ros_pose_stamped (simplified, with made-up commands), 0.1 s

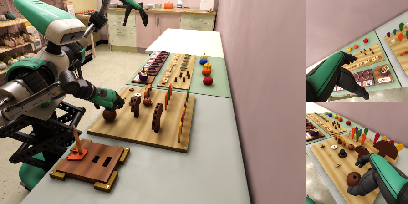R 433 -277 71, -9 46 -88, 98 20 1, 67, tips 15 6 125, 24 88 126, 6 88 125, -10 40 66, -21 39 60. L 519 196 312, 0 0 -100, -100 0 0, 96, tips 15 12 123, 21 -106 124, 4 -106 125, -13 -107 122, -28 -104 102. Base. Camera 600 -956 502, 2 86 -52, 100 -1 2
right_pose: {position: {x: 0.4329, y: -0.2775, z: 0.0706}, orientation: {x: -0.614, y: -0.752, z: -0.155, w: 0.184}}
right_gripper: {position: 0.0675}
right_thumb: {thumb_x: 0.0152, thumb_y: 0.0056, thumb_z: 0.1248}
right_index: {index_x: 0.0236, index_y: 0.0878, index_z: 0.1255}
right_middle: {middle_x: 0.0062, middle_y: 0.0884, middle_z: 0.1253}
right_ring: {ring_x: -0.0095, ring_y: 0.0402, ring_z: 0.0659}
right_little: {little_x: -0.0213, little_y: 0.0393, little_z: 0.0595}
left_pose: {position: {x: 0.5195, y: 0.1962, z: 0.3120}, orientation: {x: 0.707, y: -0.707, z: 0.000, w: 0.000}}
left_gripper: {position: 0.0960}
left_thumb: {thumb_x: 0.0151, thumb_y: 0.0120, thumb_z: 0.1231}
left_index: {index_x: 0.0211, index_y: -0.1057, index_z: 0.1242}
left_middle: {middle_x: 0.0040, middle_y: -0.1062, middle_z: 0.1253}
left_ring: {ring_x: -0.0125, ring_y: -0.1069, ring_z: 0.1215}
left_little: {little_x: -0.0281, little_y: -0.1044, little_z: 0.1022}
base: {forward: 0.0000, left: 0.0000, turn_left: 0.000}

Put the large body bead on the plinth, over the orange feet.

right_pose: {position: {x: 0.4331, y: -0.2775, z: 0.0662}, orientation: {x: -0.614, y: -0.752, z: -0.155, w: 0.184}}
right_gripper: {position: 0.0678}
right_thumb: {thumb_x: 0.0153, thumb_y: 0.0053, thumb_z: 0.1248}
right_index: {index_x: 0.0235, index_y: 0.0880, index_z: 0.1255}
right_middle: {middle_x: 0.0062, middle_y: 0.0886, middle_z: 0.1253}
right_ring: {ring_x: -0.0096, ring_y: 0.0402, ring_z: 0.0660}
right_little: {little_x: -0.0212, little_y: 0.0393, little_z: 0.0596}
left_pose: {position: {x: 0.5194, y: 0.1961, z: 0.3120}, orientation: {x: 0.707, y: -0.707, z: 0.000, w: 0.000}}
base: {forward: 0.0001, left: 0.0001, turn_left: 0.000}
